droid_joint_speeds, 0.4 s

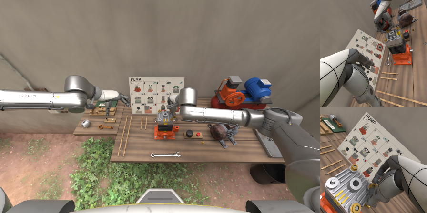R joints 50 43 -70 119 29 -74 71, 588 -68 219, -4 3 -100, 96 29 -3, 6, tips 17 36 122, 18 68 124, 7 49 67, -11 46 60. L joints 69 80 -91 129 60 -30 26, 548 236 279, 0 0 -100, -62 79 0, 104, tips 9 10 133, 25 -111 135, 7 -113 136, -11 -113 132. Torso joints 845. Base. Head 0 49. Camera 134 2 781, 66 0 -75, 0 -100 0

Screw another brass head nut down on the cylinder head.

[0.56, 0.30, -0.45, -0.28, 1.55, 1.32, -2.29, 0.89, 0.000, -0.003, 0.000, 0.000, 0.000, 0.000, -0.003, -0.003, 0.028, 0.000, -0.004, 0.022, 0.00, 0.00, 0.00, -0.01, 0.00, 0.01, -0.01, 0.01, 0.000, 0.000, 0.000, 0.000, 0.000, 0.000, 0.000, 0.000, 0.000, 0.000, 0.000, 0.000, 0.002, 0.000, 0.000, 0.000, 0.00, 0.00]
